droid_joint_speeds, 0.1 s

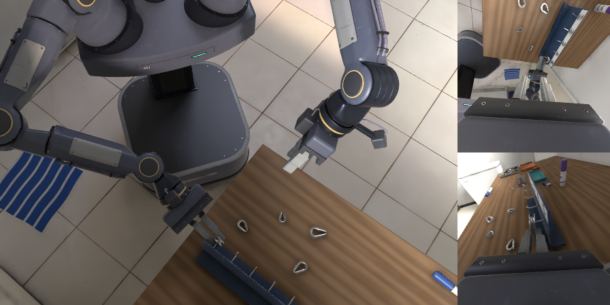R joints 37 88 55 95 3 -30 94, 645 -31 48, 79 47 -39, 46 -88 -13, 9. L joints 2 39 6 66 6 71 50, 593 143 272, 7 -49 -87, 75 -55 37, 26. Torso joints 542. Camera 887 -70 1105, -38 11 -92, 29 96 -1

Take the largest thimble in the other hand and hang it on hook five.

[0.03, 0.04, -0.01, -0.02, -0.06, 0.02, 0.00, 1.00, 0.00, 0.00, 0.00, 0.00, 0.00, 0.00, 0.00, 0.76, 0.000]
